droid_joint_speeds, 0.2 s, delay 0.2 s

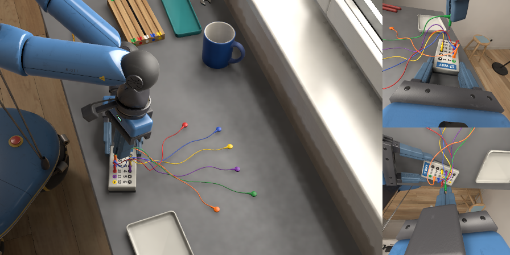R joints -15 47 47 -9 -102 -48, 649 -103 109, -9 -19 -98, 88 -48 1, 5. L joints -11 19 55 73 -48 89, 618 -50 21, 44 -81 -39, -88 -47 0, 60. Torso joints 695. Camera 1061 -761 1205, -22 57 -79, 90 44 6

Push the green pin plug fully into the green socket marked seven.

[0.03, -0.12, 0.23, 0.35, -0.19, 1.82, 1.00, 0.00, 0.00, 0.01, 0.00, 0.00, 0.00, 0.47, 0.000]
